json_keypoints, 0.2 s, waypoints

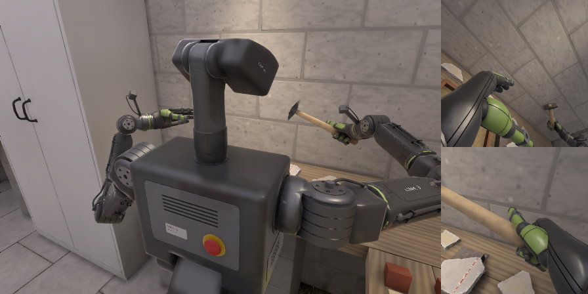R 641 -176 197, 12 59 -80, 99 2 17, 0, tips 64 97 77, 21 34 65, 6 34 56, -11 33 52, -28 42 69. L 404 316 323, 35 -94 0, -93 -35 6, 96, tips 15 12 123, 21 -106 124, 4 -106 125, -13 -107 122, -28 -104 102. Base. Camera -377 -230 603, 81 42 -41, 45 -89 -2
{"right": {"points": [626.3, -247.1, 292.9, 631.0, -176.5, 195.5, 650.7, -176.0, 198.8], "thumb": [64.4, 97.1, 77.3], "index": [21.5, 33.7, 65.0], "middle": [5.7, 34.5, 56.5], "ring": [-11.3, 33.0, 52.1], "little": [-28.2, 41.9, 68.9]}, "left": {"points": [362.0, 427.9, 323.0, 350.2, 295.2, 325.9, 458.6, 336.1, 319.2], "thumb": [15.0, 12.0, 123.1], "index": [21.1, -105.6, 124.2], "middle": [4.0, -106.2, 125.3], "ring": [-12.6, -106.9, 121.5], "little": [-28.1, -104.4, 102.2]}, "base": [0.0, 0.0, 0.000]}

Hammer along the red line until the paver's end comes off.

{"right": {"points": [631.6, -248.5, 248.5, 634.4, -193.9, 141.3, 654.1, -192.4, 144.4], "thumb": [64.9, 95.8, 79.3], "index": [21.8, 34.6, 61.5], "middle": [5.6, 37.1, 55.8], "ring": [-11.5, 33.8, 48.6], "little": [-28.3, 42.2, 67.2]}, "left": {"points": [361.5, 428.0, 323.3, 349.8, 295.3, 326.1, 458.1, 336.2, 319.3]}}
